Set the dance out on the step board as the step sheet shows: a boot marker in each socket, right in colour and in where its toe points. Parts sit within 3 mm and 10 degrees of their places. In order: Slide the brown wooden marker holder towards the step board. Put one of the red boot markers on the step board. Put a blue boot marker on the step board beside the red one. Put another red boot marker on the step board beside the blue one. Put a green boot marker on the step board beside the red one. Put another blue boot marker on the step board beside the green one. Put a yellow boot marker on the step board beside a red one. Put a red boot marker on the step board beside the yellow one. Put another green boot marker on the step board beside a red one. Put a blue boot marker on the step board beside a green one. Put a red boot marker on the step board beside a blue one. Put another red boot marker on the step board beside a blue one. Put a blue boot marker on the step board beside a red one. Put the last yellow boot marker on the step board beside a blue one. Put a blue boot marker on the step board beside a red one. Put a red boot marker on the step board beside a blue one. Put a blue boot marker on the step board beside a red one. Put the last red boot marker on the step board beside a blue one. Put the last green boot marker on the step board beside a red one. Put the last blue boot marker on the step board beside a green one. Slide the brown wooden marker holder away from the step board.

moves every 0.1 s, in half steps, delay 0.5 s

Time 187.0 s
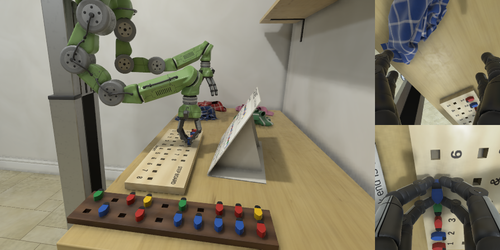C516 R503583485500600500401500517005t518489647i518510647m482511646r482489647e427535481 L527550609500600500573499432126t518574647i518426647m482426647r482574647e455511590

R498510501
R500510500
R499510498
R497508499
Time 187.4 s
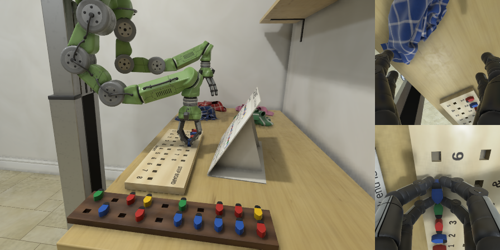C516 R503584484500600500401500517005t518489647i518510647m482511646r482489647e427535481 L527550609500600500573499432126t518574647i518426647m482426647r482574647e455511590

hold
Rt500510495i500487494m500488495r500513494
R498502501t500511495i500485493m500486494r500515493
Rt500512494i500483492m500485493r500517492
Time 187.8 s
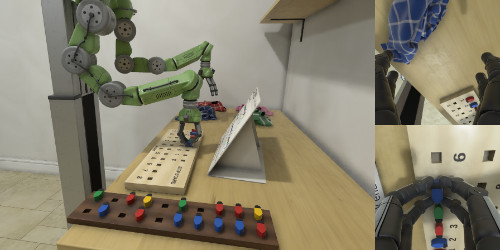C516 R503587484500600500401500517005t518489647i518510647m482511646r482489647e427536481 L527550609500600500573499432126t518574647i518426647m482426647r482574647e455511590

Rt500506497i500490496m500491496r500509496
R497500499t500501500i500499500m500499500r500501500
R497500499500498500500t500499500i500501500m500501500r500499500
Rt500498500i500501500m500502500r500498500
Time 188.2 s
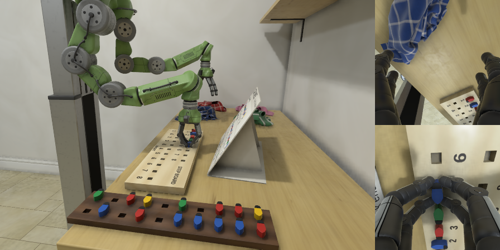C516 R503587484500600500401500517005t519489646i518510647m482511646r482489646e427536481 L527550609500600500573499432126t518574647i518426647m482426647r482574647e455511590

Rt500498500i500502500m500502500r500498500
Rt500497500i500503500m500502500r500497500
R497494499t500496500i500507500m500505500r500495500
R498482501i500507500m500505500r500494500
R498472494502508499500i500504500m500503500r500497500
R495466483500522500500i500501500
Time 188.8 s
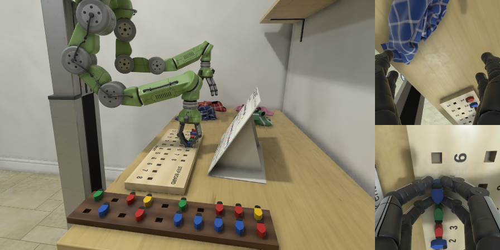C516 R503587484500600500401500516009t519487646i518512647m482513647r482487647e427536481 L527550609500600500573499432126t518574647i518426647m482426647r482574647e455511590

R488468464500544500500i500499500
R482476438500570500500
R476486417500586500500
R470494398500594500500
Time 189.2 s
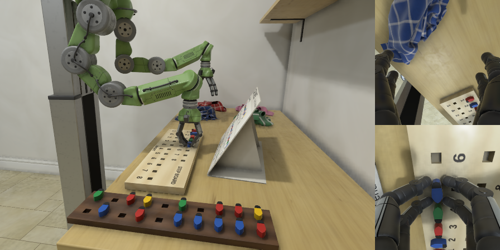C516 R503585484500600500401500517019t519483646i518518647m482517647r482483646e427535481 L527550609500600500573499432126t518574647i518426647m482426647r482574647e455511590

R468498388498594501500
R469500384499594503500
R469500384499592503500
R467500384498594501500
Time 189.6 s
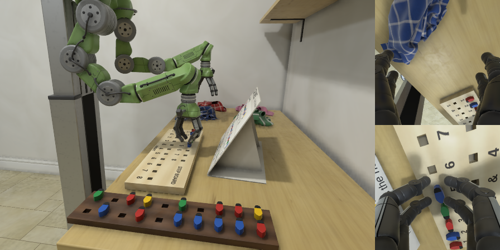C516 R500579474501600500416500555019t519483646i518517647m482518647r482482646e425535480 L527550609500600500573499432126t518574647i518426647m482426647r482574647e455511590

R467500384498594501500
R467498383498594501500
R467498383498594501500
R467500384499592503500
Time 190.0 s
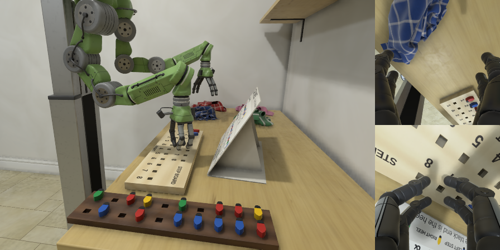C516 R493578450500600501473499596019t519483646i518517647m482518647r482482646e425537477 L527550609500600500573499432126t518574647i518426647m482426647r482574647e455511590

R467500384499592503500
R467498384496594501500
R469504390496594501500
R473518404498594501500
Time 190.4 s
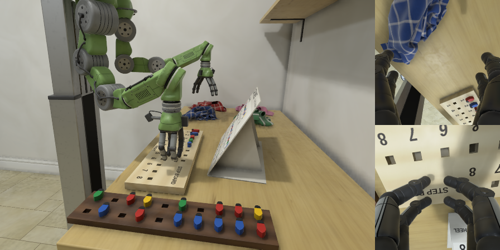C516 R486578424501600501543499590019t519483646i518517647m482518647r482482646e430538470 L527550609500600500573499432126t518574647i518426647m482426647r482574647e455511590

R479526427498582501500
R484526450498560501500
R491520473497536499500
R497508490497516499500
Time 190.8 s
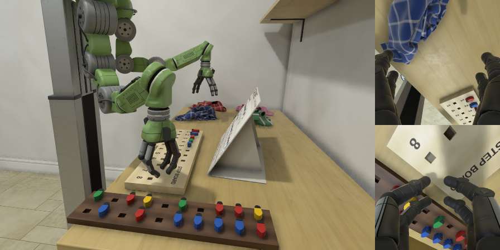C516 R479579399500600501592500540019t519483646i518517647m482518647r482482646e435538456 L527550608500600500573499432126t518574647i518426647m482426647r482574647e455511590

hold
hold
R498498501
R498504501t500505500i500495500m500495500r500505500
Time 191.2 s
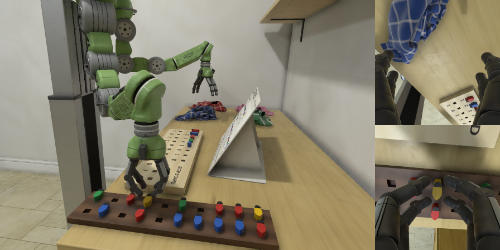C516 R475585385500600501599500487018t519483646i518517647m482518647r482482646e436539448 L527550608500600500573500432126t518574647i518426647m482426647r482574647e455511590

R500518500
R500522500t500505500i500495500m500495500r500505500
R498514501t500505500i500495500m500495500r500505500
Rt499500500i500494500m500495500r500505500
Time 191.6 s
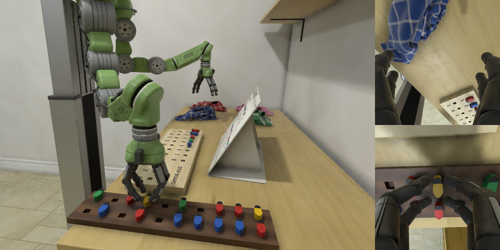C516 R475585384500600500598500483018t519483646i518517647m482518647r482482646e436539448 L527550608500600500573500432126t518574647i518426647m482426647r482574647e455511590

R498500501i500500499m500498500r500502500
Rt500505498i500493497m500494497r500506497
Rt500511496i500488495m500489495r500511495
R498494501t500510496i500488495m500489495r500511495
